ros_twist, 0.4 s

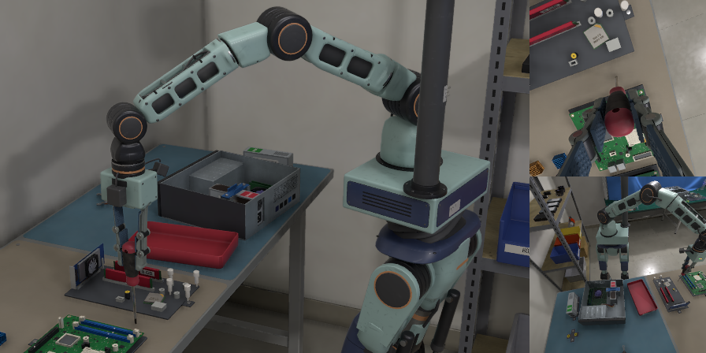R 335 571 160, 0 3 -100, -98 -18 -1, 29. Base. Camera -775 1574 945, 56 -73 -38, -79 -61 0

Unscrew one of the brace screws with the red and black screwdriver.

twist: {linear: {x: 0.001, y: -0.004, z: 0.035}, angular: {x: -0.01, y: -0.01, z: -0.05}}
gripper: {position: 0.019}
cmd_vel: {linear: {x: 0.000, y: 0.000}, angular: {z: 0.000}}
